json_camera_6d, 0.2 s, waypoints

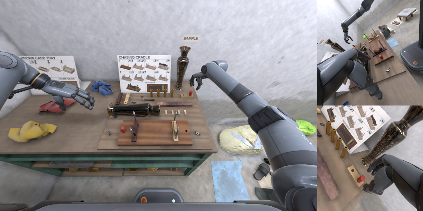R 265 -140 775, 0 68 73, -43 -66 62, 39, tips 16 19 124, 26 74 124, 6 74 125, -13 40 66. L -377 8 490, 1 69 73, -99 13 -11, 96, tips 17 13 122, 29 -106 123, 6 -107 125, -18 -107 121. Base. Head 0 47. Camera 600, 0 -68 -73
{"right": {"position": [0.265, -0.140, 0.775], "rotation": [-0.905, 0.312, -0.289, -0.425, -0.662, 0.617], "gripper": 0.039, "thumb": [0.016, 0.019, 0.124], "index": [0.026, 0.074, 0.124], "middle": [0.006, 0.074, 0.125], "ring": [-0.013, 0.040, 0.066]}, "left": {"position": [-0.377, 0.008, 0.490], "rotation": [0.167, 0.717, -0.677, -0.986, 0.126, -0.110], "gripper": 0.096, "thumb": [0.017, 0.013, 0.122], "index": [0.029, -0.106, 0.123], "middle": [0.006, -0.107, 0.125], "ring": [-0.018, -0.107, 0.121]}, "base": [0.000, 0.000, 0.000], "head": [0.001, 0.821]}

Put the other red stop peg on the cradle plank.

{"right": {"position": [0.263, -0.138, 0.781], "rotation": [-0.905, 0.312, -0.289, -0.425, -0.662, 0.617], "gripper": 0.039, "thumb": [0.016, 0.019, 0.124], "index": [0.026, 0.074, 0.124], "middle": [0.006, 0.075, 0.125], "ring": [-0.013, 0.041, 0.066]}, "left": {"position": [-0.376, 0.008, 0.490], "rotation": [0.167, 0.717, -0.677, -0.986, 0.126, -0.110], "gripper": 0.096, "thumb": [0.017, 0.013, 0.122], "index": [0.029, -0.106, 0.123], "middle": [0.006, -0.107, 0.125], "ring": [-0.018, -0.107, 0.121]}, "base": [0.000, 0.000, 0.000], "head": [0.002, 0.821]}
